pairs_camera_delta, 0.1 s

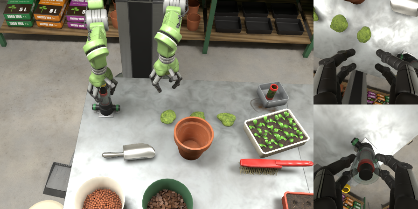R -227 -46 1400, -2 60 80, -73 54 -42, 40, tips 19 -28 145, 18 28 146, -18 26 146, -18 -26 145. L 35 -81 1336, -2 60 80, -95 25 -20, 44, tips 19 30 147, 18 -31 147, -18 -30 147, -18 30 147. Base. Camera 2110, 2 -60 -80

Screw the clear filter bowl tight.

R: position x=+1 y=+1 z=+3 rotation rx=+0.1 ry=+0.0 rz=+0.1 grip=+1 thumb thumb_x=+0 thumb_y=-1 thumb_z=+0 index index_x=+0 index_y=+1 index_z=+0 middle middle_x=+0 middle_y=+1 middle_z=+0 ring ring_x=+0 ring_y=-1 ring_z=+0 | L: position x=+0 y=+1 z=+0 rotation rx=+0.1 ry=+0.0 rz=+0.0 grip=-1 index index_x=+0 index_y=+0 index_z=+0 middle middle_x=+0 middle_y=+0 middle_z=+0 ring ring_x=+0 ring_y=+0 ring_z=+0 | base forward=+0 left=+0 turn_left=+0.0
